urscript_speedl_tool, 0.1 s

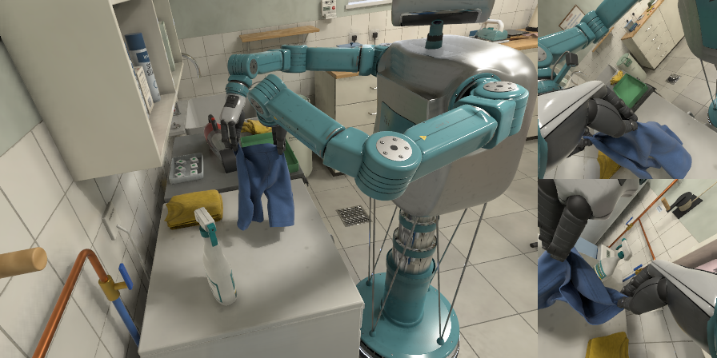R -140 399 824, -12 99 -5, -36 -8 -93, 0, tips 15 40 124, 21 51 126, 6 49 124. L -9 401 787, -1 100 9, 0 9 -100, 0, tips 14 -37 124, 21 -48 125, 4 -50 125. Base. Camera 1555, -6 53 84, 99 10 0

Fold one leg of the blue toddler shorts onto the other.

speedl(in_tool([0.007, 0.003, -0.006, 0.00, 0.00, 0.00]), a=5) # right
rq_move(255) # right
set_thumb([0.000, 0.000, 0.000]) # right
set_index([0.000, 0.000, 0.000]) # right
set_middle([0.000, 0.000, 0.000]) # right
speedl(in_tool([0.005, 0.012, -0.013, 0.00, 0.00, 0.00]), a=5) # left
rq_move(255) # left
set_thumb([0.000, 0.000, 0.000]) # left
set_index([0.000, 0.000, 0.000]) # left
set_middle([0.000, 0.000, 0.000]) # left
set_base([0.000, 0.000, 0.00])
